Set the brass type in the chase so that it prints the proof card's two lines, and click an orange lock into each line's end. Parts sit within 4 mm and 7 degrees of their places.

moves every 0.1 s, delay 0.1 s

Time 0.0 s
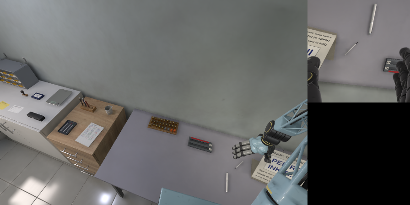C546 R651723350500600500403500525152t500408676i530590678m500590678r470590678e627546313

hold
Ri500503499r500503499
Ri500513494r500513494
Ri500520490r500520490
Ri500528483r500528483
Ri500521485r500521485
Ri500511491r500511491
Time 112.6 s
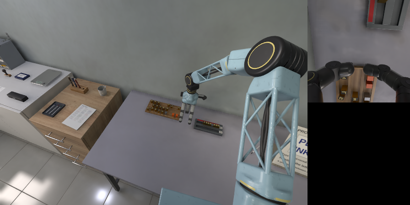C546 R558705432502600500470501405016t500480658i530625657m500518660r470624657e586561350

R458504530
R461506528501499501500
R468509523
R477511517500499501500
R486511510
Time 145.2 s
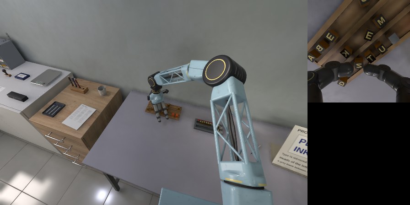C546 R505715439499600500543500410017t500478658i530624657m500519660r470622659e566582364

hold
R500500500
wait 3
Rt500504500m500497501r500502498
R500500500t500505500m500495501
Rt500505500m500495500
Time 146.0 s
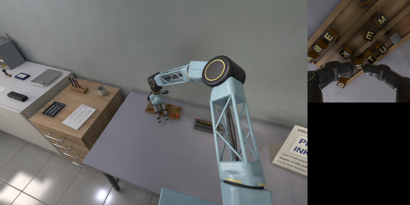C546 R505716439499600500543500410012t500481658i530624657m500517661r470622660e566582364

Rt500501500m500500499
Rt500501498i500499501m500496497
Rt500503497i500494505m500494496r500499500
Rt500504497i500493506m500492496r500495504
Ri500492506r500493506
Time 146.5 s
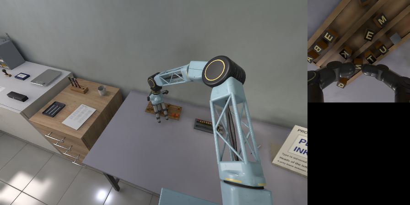C546 R505716439499600500543500410011t500481658i530620661m500515659r470617664e566582364

Ri500492506r500494504
Ri500492506r500495503
R500496500i500492505r500496503
R500490500i500492505r500492505
R504481498500501500500i500492505m500493497r500494504
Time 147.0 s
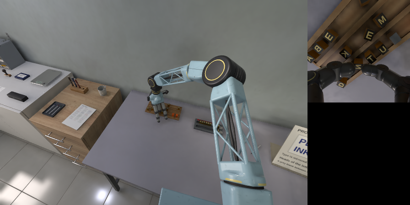C546 R505714439499600500543500410011t500481658i530608669m500515659r470608670e566581363

R510472495501504500500i500492505r500498501
R522470490501506500500i500492505r500498501
R535474484502508500500
R546484479502509500500
R550490477502509500500i500499500r500498501
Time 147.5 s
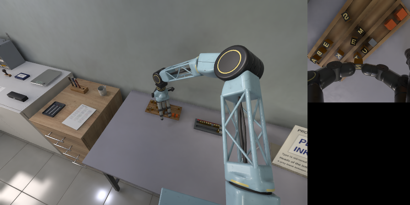C546 R518702433500600503533503406011t500481658i530598675m500515660r470603673e575566355

R551495476501509500500
R551498477501509500500
R552500477501510500500i500498501r500498501
R551499476502510500500
R551500476502509500500
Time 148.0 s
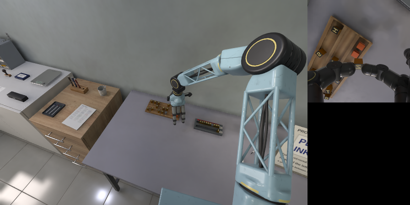C546 R544701421500600507516507402011t500481658i530596676m500515660r470601674e588553344

R551499476502509500500i500498500m500493497r500498501
R551500477501509499500
R551500476501509499500
R550500476501509500500
R551500476502510499500
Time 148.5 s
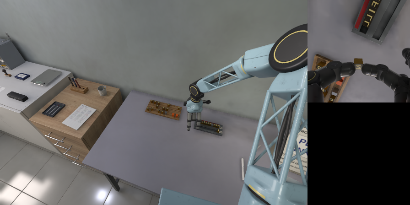C546 R570701409502599510500510401011t500481658i530594676m500515660r470599675e598544332

R551500476502510499500
R550500477502509499500
R551502477501509499500
R550505477501509499500
R542510480501509499500
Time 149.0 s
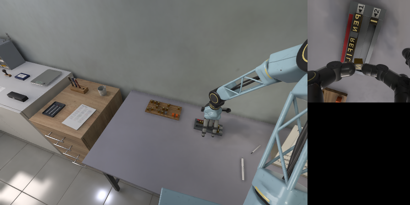C546 R595702398505599513484514402010t500481658i530594676m500515660r470599675e605539323

R535514483502510498500
R523516489502510498500
R512514494502509498500
R505510498501507499500
hold
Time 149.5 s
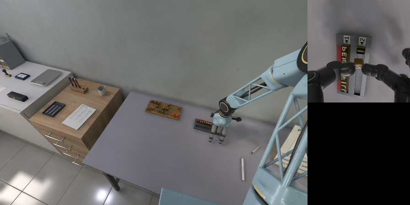C546 R606709392509598515469517406011t500481658i530594676m500515660r470599675e603540325

hold
hold
hold
hold
R500502500
R500505500
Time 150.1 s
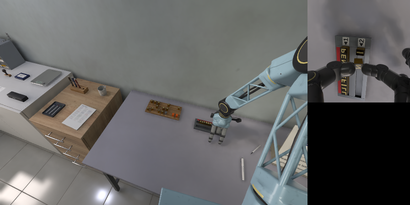C546 R607710392510598515468517407011t500481658i530594676m500515660r470599675e602540326

R501506500499500500500
R501506500
R501505500499500500500
R500505499499500500500
R500504498
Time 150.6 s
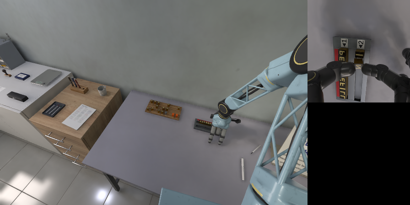C546 R607713392510599513468516406011t500481658i530594676m500515660r470599675e603543328

R500504497
R500503498499500500500
R501503499497500501500
R502503500496500501500
R503503501495500502500
